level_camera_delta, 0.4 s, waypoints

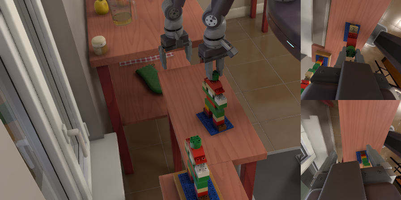R 6 807 1142, 0 100 0, 93 0 36, 94. L 132 763 987, 0 100 0, 93 0 36, 29. Base. Camera 1759, -8 65 75, 99 12 0

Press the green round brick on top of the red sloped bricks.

R499500500500501500500 L500504500500500500471 B500500500
